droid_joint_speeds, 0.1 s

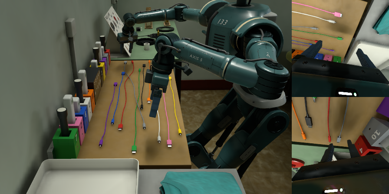R joints 77 74 -81 82 69 -82 81, 476 -559 92, 11 -29 -95, 94 33 1, 44. L joints 85 74 -74 117 87 -90 34, 428 328 180, 21 -3 -98, 14 99 0, 110. Torso joints 317. Base. Camera 541 1215 638, -9 -90 -43, -99 11 -2

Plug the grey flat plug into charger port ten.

[-0.06, -0.22, 0.01, -0.58, -0.10, -0.01, 0.37, 0.60, 0.00, 0.00, 0.00, 0.00, 0.00, 0.00, 0.00, 0.00, 0.000, 0.000, 0.000, 0.00]
